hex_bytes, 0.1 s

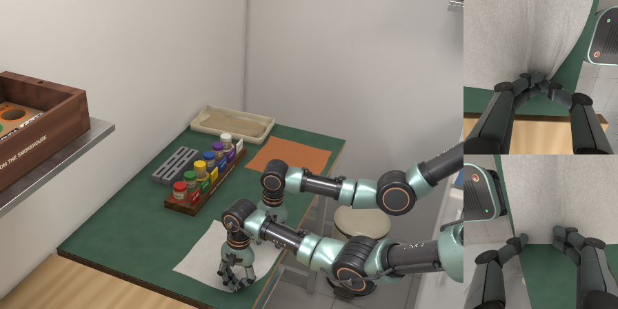R 129 1089 1236, -2 100 1, -90 -2 44, 38, tips 0 -29 145, 12 27 146, -12 27 147. L 32 1090 1063, -2 100 1, 90 2 -44, 0, tips 0 7 142, 12 -4 145, -12 -5 144. Base. Camera 1106, 1 54 84, 100 -2 0

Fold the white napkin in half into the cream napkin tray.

8017FF810800800800B138008008008008008008008008007FF8047FD800800800FFF800800800800800800800800800800800800
